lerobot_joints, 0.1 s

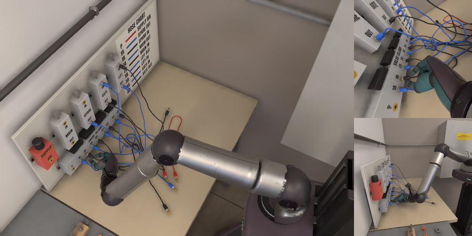R joints -2 78 10 69 75 -60 47, 744 -87 60, 89 -24 -39, -34 -92 -21, 8, tips 15 31 124, 15 63 125, 6 44 73, -10 41 65, -22 40 58. Torso joints 789. Base. Camera 245 507 1280, 16 -57 -80, -96 -27 0
{"j1.pos": -1.7, "j2.pos": 77.6, "j3.pos": 9.7, "j4.pos": 69.1, "j5.pos": 75.3, "j6.pos": -59.7, "j7.pos": 46.9, "grip.pos": 8, "thumb_x.pos": 14.8, "thumb_y.pos": 30.7, "thumb_z.pos": 124.4, "index_x.pos": 15.5, "index_y.pos": 62.8, "index_z.pos": 125.4, "middle_x.pos": 6.0, "middle_y.pos": 43.7, "middle_z.pos": 72.7, "ring_x.pos": -9.9, "ring_y.pos": 40.8, "ring_z.pos": 65.1, "little_x.pos": -21.9, "little_y.pos": 39.7, "little_z.pos": 58.2, "t1.pos": 789.0, "forward.pos": 0.0, "left.pos": 0.0, "turn_left.pos": 0.0}

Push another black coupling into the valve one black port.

{"j1.pos": -1.7, "j2.pos": 77.6, "j3.pos": 9.7, "j4.pos": 69.1, "j5.pos": 75.3, "j6.pos": -59.7, "j7.pos": 46.9, "grip.pos": 1, "thumb_x.pos": 14.8, "thumb_y.pos": 35.7, "thumb_z.pos": 124.4, "index_x.pos": 15.5, "index_y.pos": 57.8, "index_z.pos": 125.4, "middle_x.pos": 6.1, "middle_y.pos": 43.7, "middle_z.pos": 73.6, "ring_x.pos": -9.9, "ring_y.pos": 39.8, "ring_z.pos": 66.6, "little_x.pos": -21.0, "little_y.pos": 39.3, "little_z.pos": 59.1, "t1.pos": 789.0, "forward.pos": 0.2, "left.pos": 0.0, "turn_left.pos": 0.0}
